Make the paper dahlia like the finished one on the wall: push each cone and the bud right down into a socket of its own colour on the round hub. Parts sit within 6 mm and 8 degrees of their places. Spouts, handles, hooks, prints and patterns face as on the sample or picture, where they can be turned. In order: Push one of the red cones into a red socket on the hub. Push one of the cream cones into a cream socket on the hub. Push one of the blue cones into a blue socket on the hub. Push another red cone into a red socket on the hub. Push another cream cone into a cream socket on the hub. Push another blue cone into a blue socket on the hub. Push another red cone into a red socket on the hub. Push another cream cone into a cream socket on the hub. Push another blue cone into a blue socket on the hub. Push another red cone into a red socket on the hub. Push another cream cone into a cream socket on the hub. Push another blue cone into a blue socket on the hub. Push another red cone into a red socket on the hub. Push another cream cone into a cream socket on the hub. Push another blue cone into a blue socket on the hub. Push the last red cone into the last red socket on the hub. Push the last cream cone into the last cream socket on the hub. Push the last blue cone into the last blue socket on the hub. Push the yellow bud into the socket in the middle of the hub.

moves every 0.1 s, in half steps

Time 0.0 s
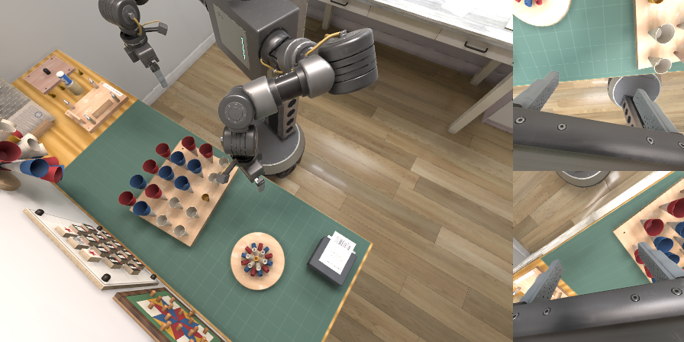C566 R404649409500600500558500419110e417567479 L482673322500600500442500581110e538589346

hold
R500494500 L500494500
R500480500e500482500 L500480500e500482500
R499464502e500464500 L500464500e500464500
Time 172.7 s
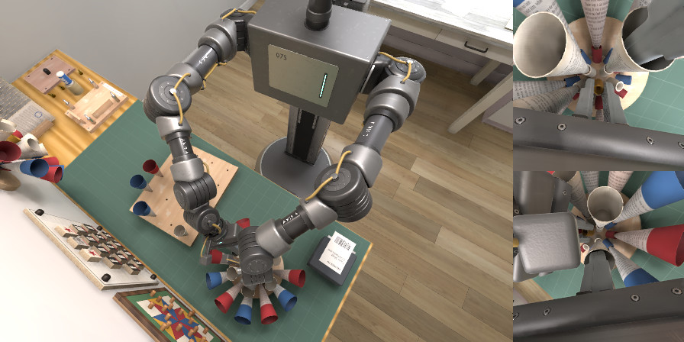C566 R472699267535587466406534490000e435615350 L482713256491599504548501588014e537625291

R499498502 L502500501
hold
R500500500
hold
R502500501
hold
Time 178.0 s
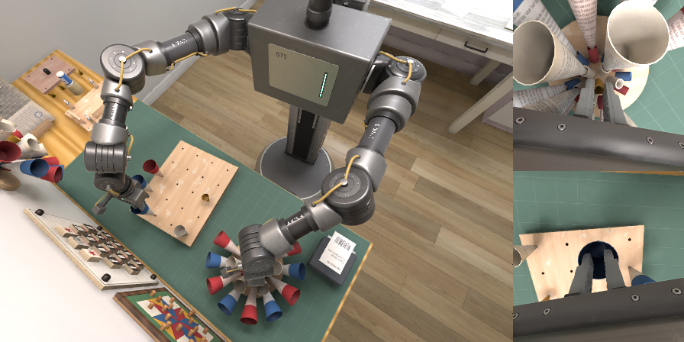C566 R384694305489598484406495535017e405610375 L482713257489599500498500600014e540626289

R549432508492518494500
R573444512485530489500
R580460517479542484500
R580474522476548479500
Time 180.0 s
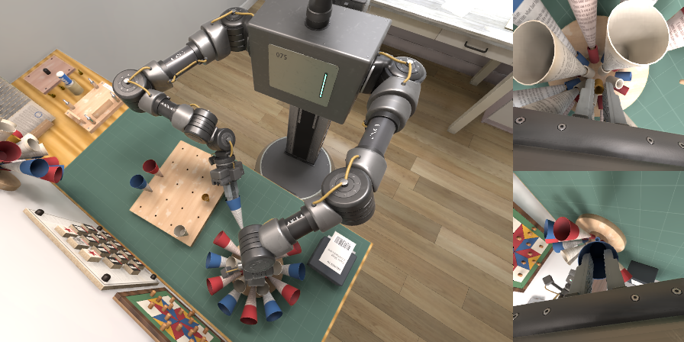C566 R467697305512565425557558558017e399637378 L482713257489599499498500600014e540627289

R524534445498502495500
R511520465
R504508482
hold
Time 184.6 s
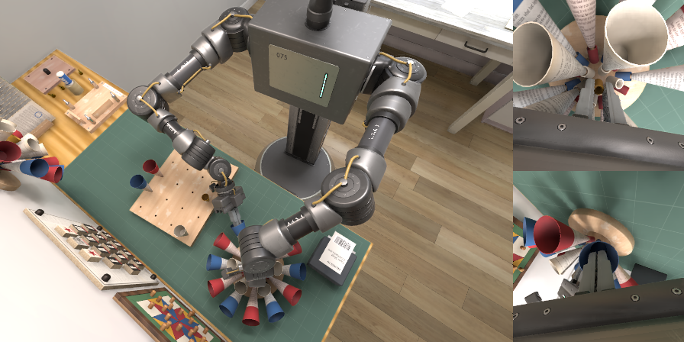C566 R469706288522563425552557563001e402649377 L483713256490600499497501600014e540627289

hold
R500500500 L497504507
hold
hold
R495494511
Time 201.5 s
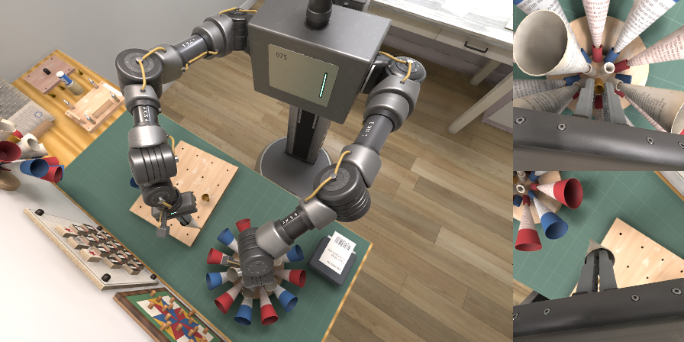C566 R434681289504598483402501481004e421605361 L483713256491599505547500588014e537626291

R538478497504564476500e505492498
R537480494506562476500e508492497
R538484493508564477500e512496492
R542484490510564478500e515496491
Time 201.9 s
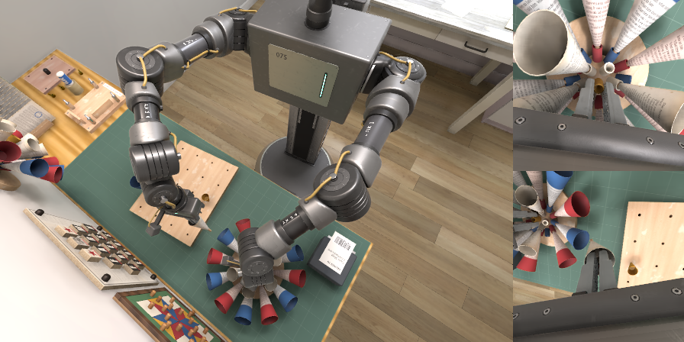C566 R442677288513598483406518529004e423603361 L483713256491599505547500588014e537626291

R543488486510564476500e520500485
R543490482512564477500e522504485
R544496480514562478500e526508481
R543500475514560478500
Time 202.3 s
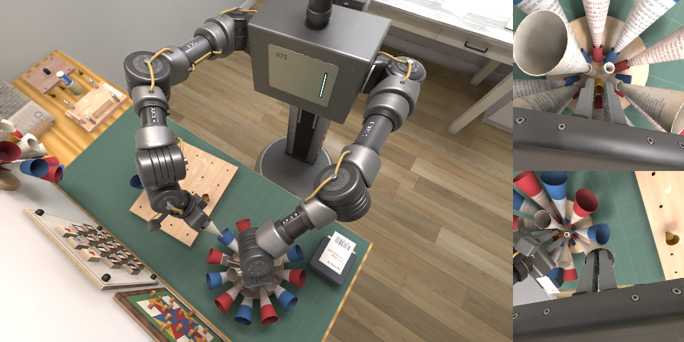C566 R452675284522596484434527570004e428604357 L483713256491599505547500588014e537626291

R542506473516562479500
R541512470519562478500e537522475
R544522465519562478500
R544534460518558479500
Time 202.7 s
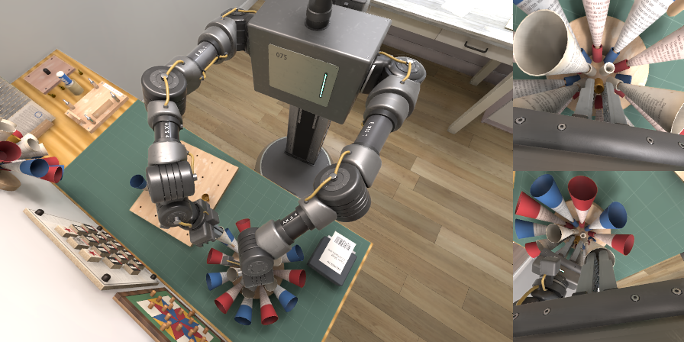C566 R461679277531594485478523595004e436610351 L483713256491599505547500588014e537626291

R542552459513542484500
R538564462508524491500
R527554473504510495500
R516536483
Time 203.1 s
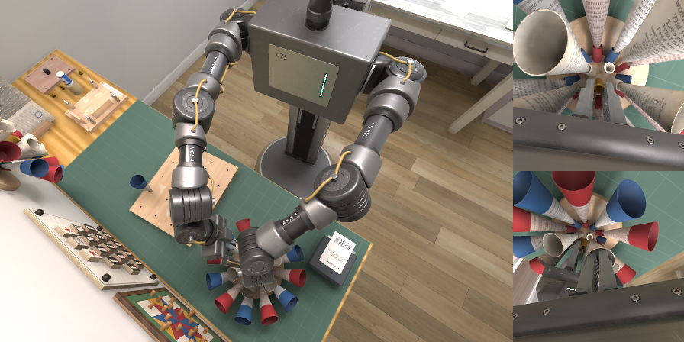C566 R468691270535593485496517598004e450621344 L483713256491599505547500588014e537626291

R506518492
hold
hold
hold
R502504501
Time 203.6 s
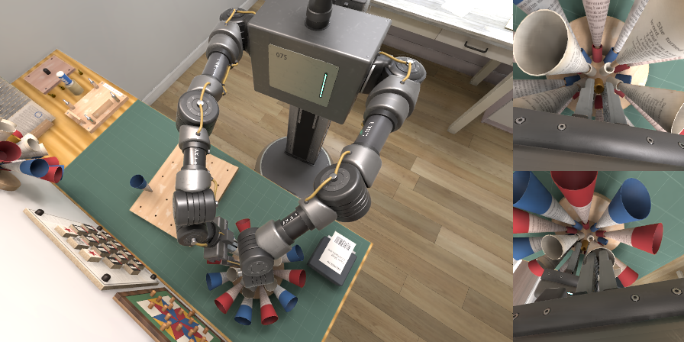C566 R469692269535593485496518598004e453622343 L483713256491599505547500588014e537626291

R502506501497502501500
R503510497
R504512495498500499500
R509516495
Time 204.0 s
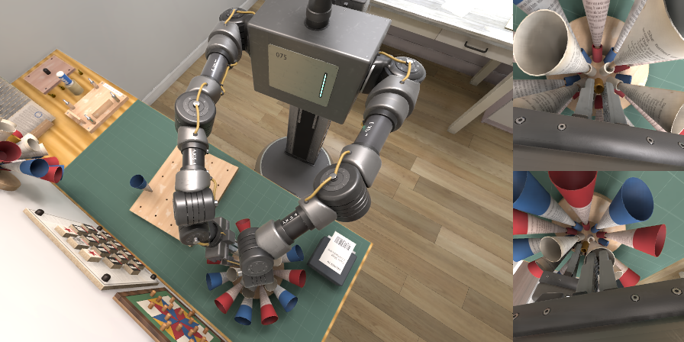C566 R470694269535592483496519598004e451624344 L483713256491599505547500588014e537626291

R507516494
R508516492
R508516492
R505516493
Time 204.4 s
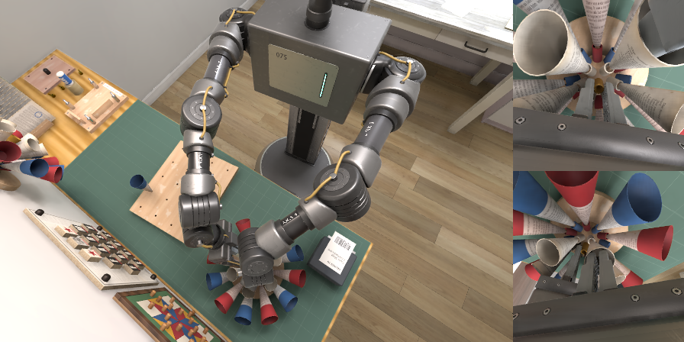C566 R471697268535592483496519598004e454626343 L483713256491599505547500588014e537626291

R505514493e506506501
R504512495e503506497
R504512495e504506500
R505514493e504506500
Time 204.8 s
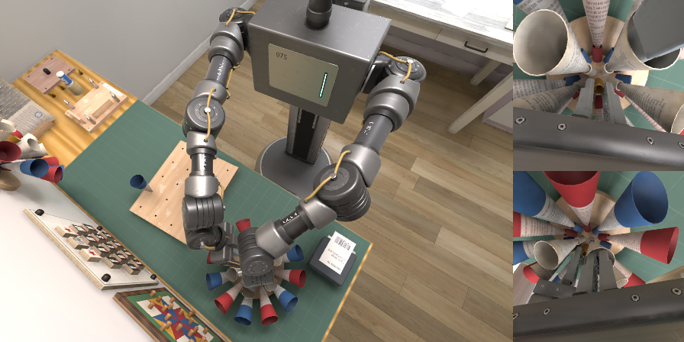C566 R472699267535592483496519598004e455627342 L483713256491599505547500588014e536626291

R508518492e510510498
R508522492e511514496
R510524491e510514498
Re506512501
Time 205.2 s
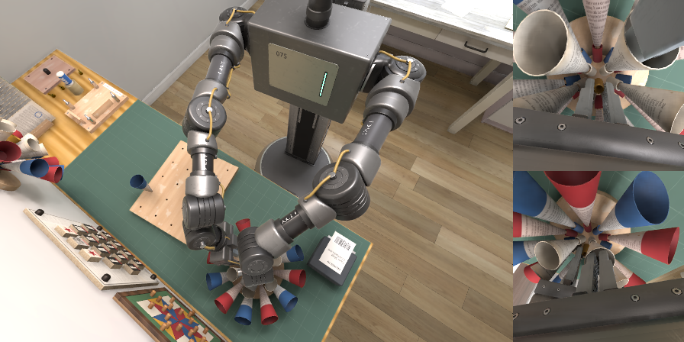C566 R472699267535592483496520598004e456627342 L483713256491599504547500588014e536626291

hold
R509518495
R505512498e490500502
R502506501e484494506
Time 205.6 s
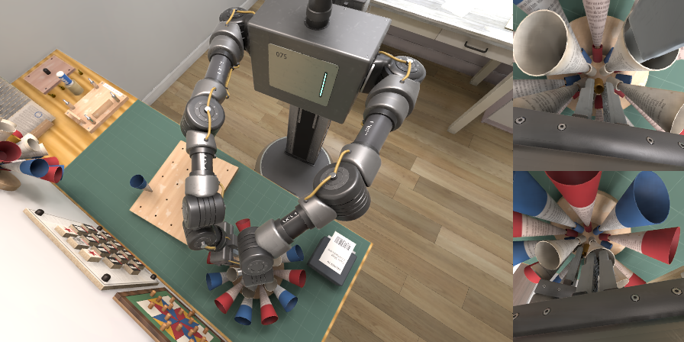C566 R472699267535592483496520598004e454626343 L483713256491599504547500588014e537626291

R501502503500500500497
R501500503
R501498503
hold
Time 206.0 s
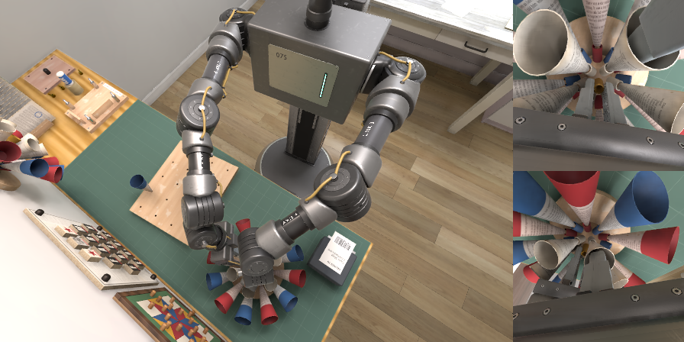C566 R472699267535592483496520598000e452625343 L483713256491599505547500588014e537626291

hold
hold
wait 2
R494488504
R486474511
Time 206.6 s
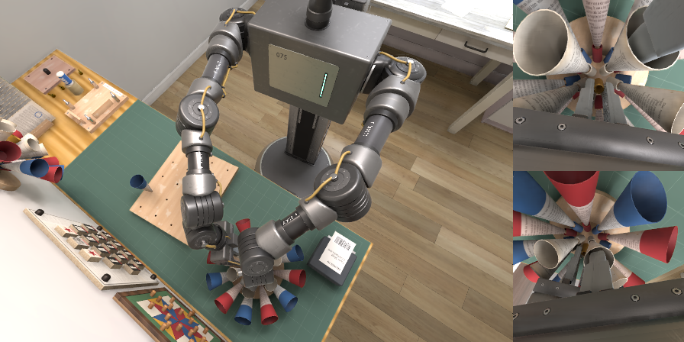C566 R471698267535592483496520598000e451624343 L483713256491599505547500588014e537626291

R473456521
R462448532500498500500
R440452543499494502500
R422464553497488501500
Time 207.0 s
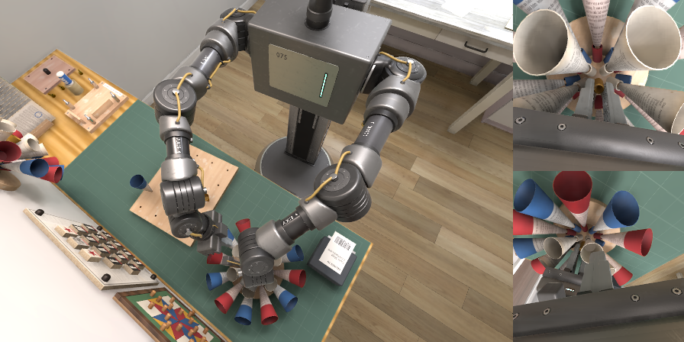C566 R463688274534593483494520598000e437616349 L483713256491599505547500588014e537626291

R414474556495482502500
R410484557492480503500
R410488557492476503500
R410494557491474505500
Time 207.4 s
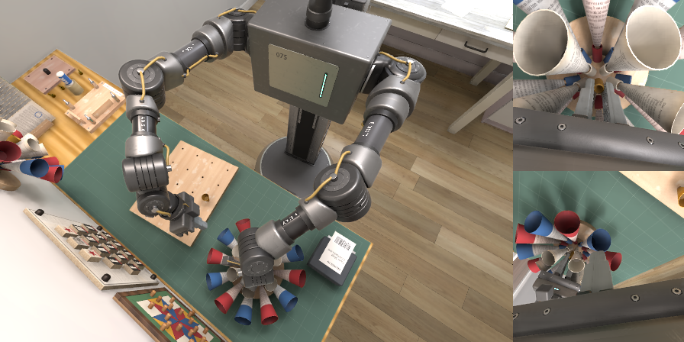C566 R443684287535592483479525594000e418612361 L483713256491599505547500588014e537626291

R409496559492474508500
R409498559493476510500e453474552
R406498560497476516500
R406500560499474522500
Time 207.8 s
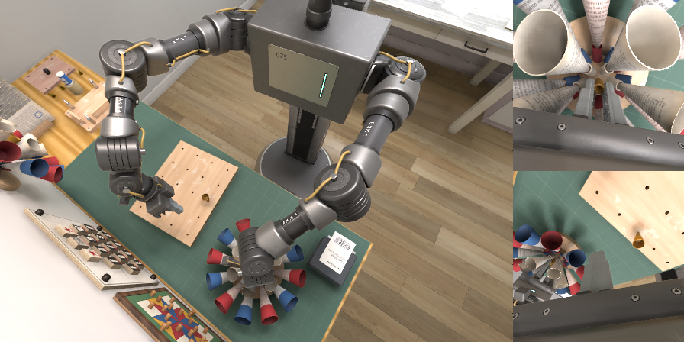C566 R423683300530594484460527587000e407606373 L483713256491599505547500588014e537626291

R404502561500474524500
R404504561502474525500
R406506561504474526500
R404506561506474527500
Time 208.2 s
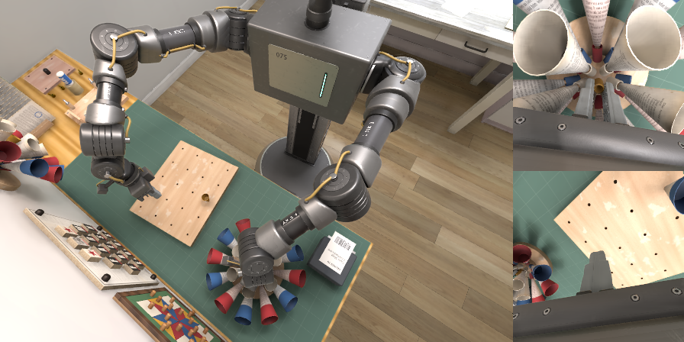C566 R402684313515598490439517577000e403601381 L483713256491599505547500588014e537626291

R404508561506478527500e482494527
R409512559507484523500
R417518555505492518500
R427520547503496512500e475518526
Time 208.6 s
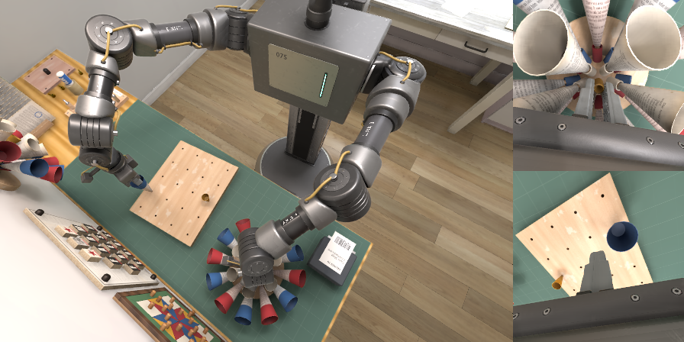C566 R382686326499600495428503569000e399601388 L483713256491599505547500588014e537626291

R454522530e480526515
R477520514501500503500e491516507
R494512504
hold
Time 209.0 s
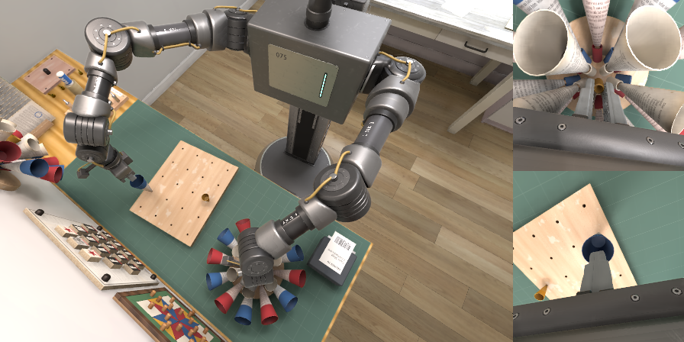C566 R375690330496600496427500568000e396604390 L483713256491599505547500588014e537626291

hold
R500500500
L500500500
R500504500 L500494500500498500500
R500508500 L500488500500494500500
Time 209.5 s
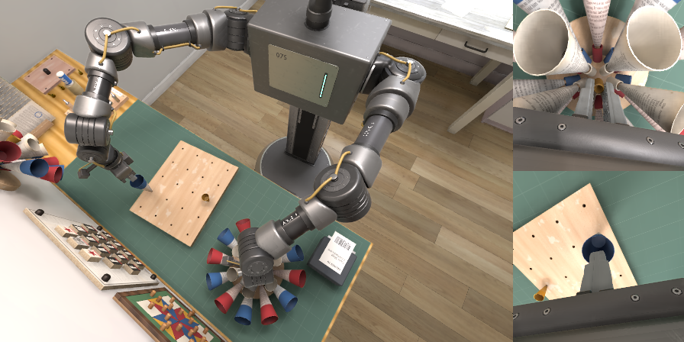C566 R375691330496600496427500569000e396604390 L483713256491599505546500589014e537625291

R500518500 L500488500500484500500
R499526502 L499490502500474500500
R501532503 L499494502499468502500
R501532503 L499494502499466502504
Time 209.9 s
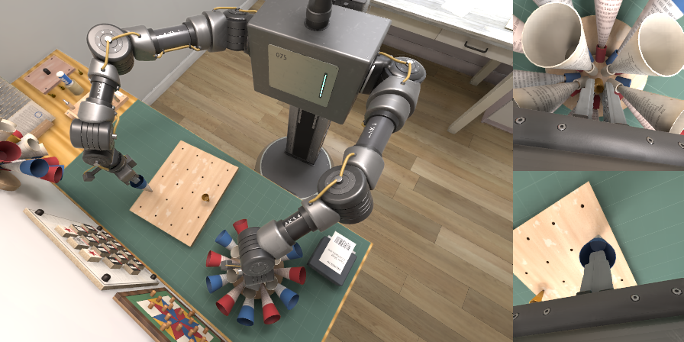C566 R375697330496600496427500569000e395607390 L483712256490599503527500596014e538625290

R502524501e494526498 L501494503500464500500e508494492
R500514500500500500520e494524498 L501496503500464500500
R499506502 L500496504500468500500
R501502503 L500496504502476501500
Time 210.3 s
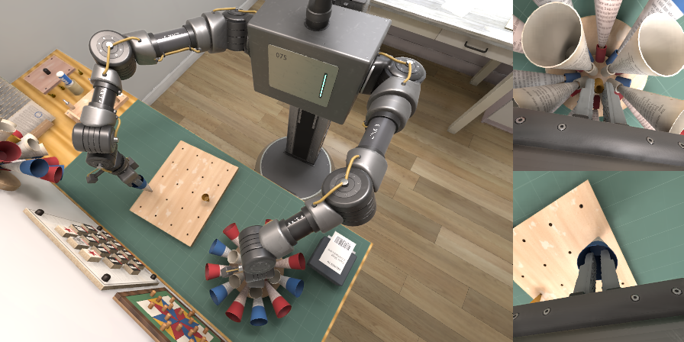C566 R375700330496600497427500569015e394612389 L483712256490599500502500600014e540626288

R502500501 L501502503502486501500
L502506501500494500500
L500504500
R500498500
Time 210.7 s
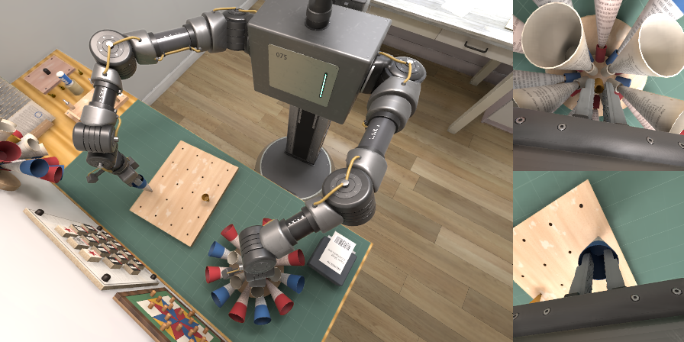C566 R375700331496600496427500569017e394612390 L483713257489599500498500600014e540627288

R500486500
R503470499
R508452497500502500500
R519440495498506499500
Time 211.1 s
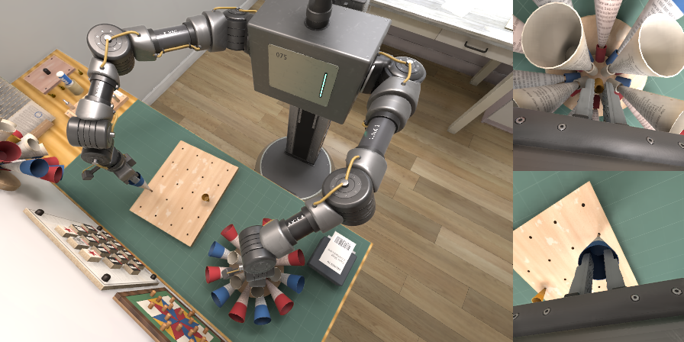C566 R376692330496600496428500569017e394608390 L483713257489599500498500600014e540627288

R548438490493516495500
R573448488488528493500
R581464489482540490500
R578476492480548487500
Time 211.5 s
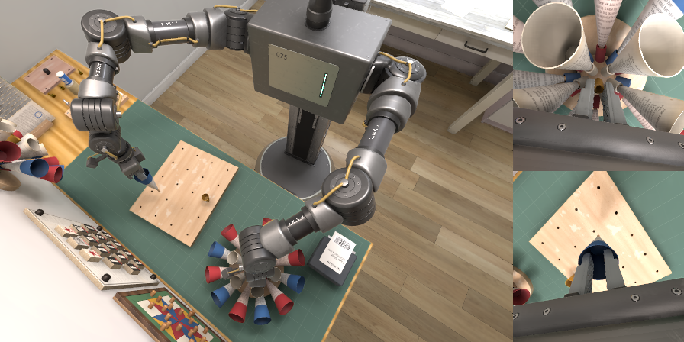C566 R392682328500599486447512584017e392604397 L483713257489599500498500600014e540627288

R572488494479550482500
R570494494480550480500e478518541
R570498494481550479500e482516536
R572500494480550476500
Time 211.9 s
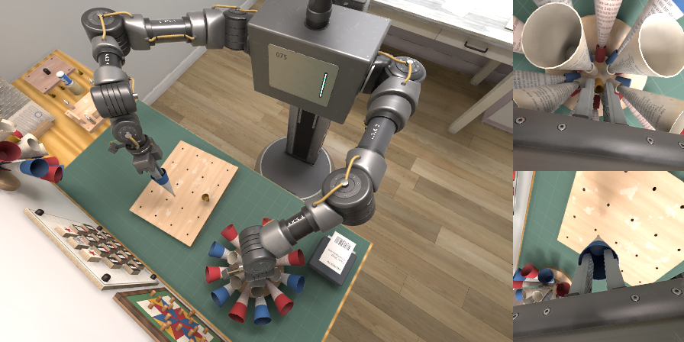C566 R407681327505595469485531594017e388607405 L483713257489599500498500600014e540627288

R571504492482550472500
R568506490482548470500
R570510489483546469500 L500502500500498500500
R571512487483546469500
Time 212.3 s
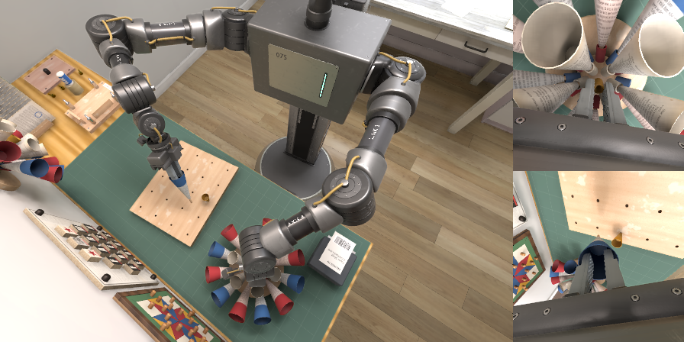C566 R422682325511588454526542587017e385614410 L483713257489599500497500600014e540627288

R571514487484546467500
R572514485486544463500e496532494 L500502500500500500500
R571516483486542461500e499534487
R570518480486540461500e502538479
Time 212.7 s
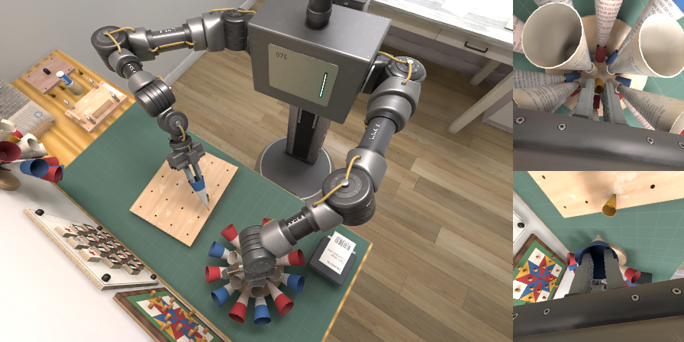C566 R438686321516578440563539567017e384621408 L483713257489599500497500600014e540627288

R571522478487538459500e504546476
R570524474488538458500
R570524469488536458500
R573526467489532456500
